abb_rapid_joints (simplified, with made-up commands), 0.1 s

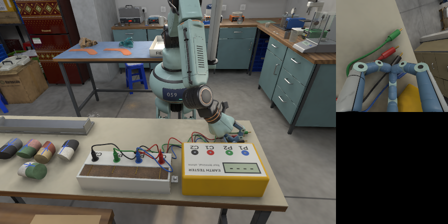R joints -9 45 95 57 45 -71, 498 239 9, -4 61 -79, 84 45 31, 2, tips 0 -11 133, 5 3 131, -8 7 133. Torso joints 281. Base. Camera 1052 30 516, -83 -6 -56, -6 100 -3
MoveAbsJ [-9.0,44.7,94.8,56.7,45.3,-70.6], v10, fine, tool0;
g_MoveTo 1.9;
Set_thumb [0.0,-10.5,132.9];
Set_index [5.3,2.7,130.5];
Set_middle [-7.8,6.8,132.6];
Set_torso [280.9];
Set_base [0.0,0.0,0.0];

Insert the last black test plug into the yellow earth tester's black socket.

MoveAbsJ [-9.0,43.8,95.1,56.1,45.9,-69.7], v40, fine, tool0;
g_MoveTo 0.0;
Set_thumb [0.0,-7.3,130.8];
Set_index [3.6,1.9,129.8];
Set_middle [-4.4,3.0,130.2];
Set_base [0.0,0.1,0.0];
